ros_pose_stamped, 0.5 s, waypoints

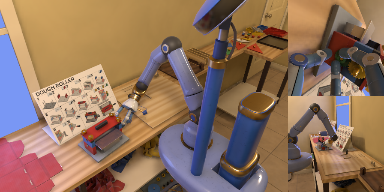R 403 221 53, -20 80 -56, 11 59 80, 16, tips 0 -17 147, 14 7 146, -14 7 146. Base. Camera -398 738 909, 62 -53 -58, -65 -76 -1
pose: {position: {x: 0.4028, y: 0.2213, z: 0.0532}, orientation: {x: 0.000, y: -0.885, z: -0.452, w: 0.116}}
gripper: {position: 0.0158}
thumb: {thumb_x: 0.0000, thumb_y: -0.0166, thumb_z: 0.1466}
index: {index_x: 0.0144, index_y: 0.0066, index_z: 0.1461}
middle: {middle_x: -0.0136, middle_y: 0.0070, middle_z: 0.1460}
base: {forward: 0.0000, left: 0.0000, turn_left: 0.000}

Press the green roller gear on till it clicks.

pose: {position: {x: 0.4029, y: 0.2173, z: 0.0524}, orientation: {x: 0.000, y: -0.885, z: -0.452, w: 0.116}}
gripper: {position: 0.0367}
thumb: {thumb_x: 0.0000, thumb_y: -0.0262, thumb_z: 0.1466}
index: {index_x: 0.0248, index_y: 0.0166, index_z: 0.1471}
middle: {middle_x: -0.0258, middle_y: 0.0156, middle_z: 0.1469}
base: {forward: 0.0000, left: -0.0001, turn_left: 0.000}
